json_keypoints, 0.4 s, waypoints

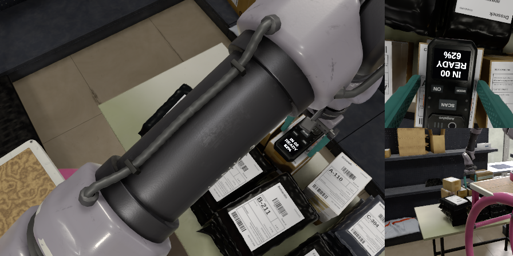R 813 -104 170, -15 0 -99, 3 100 0, 80. Camera 380 -171 901, 31 32 -90, 76 -65 2
{"arm": {"points": [831.2, -104.7, 288.2, 812.0, -154.1, 169.5, 814.9, -54.1, 169.5]}}

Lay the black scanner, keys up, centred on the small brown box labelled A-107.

{"arm": {"points": [829.8, -104.4, 339.7, 810.7, -153.9, 221.1, 813.6, -54.0, 221.0]}}
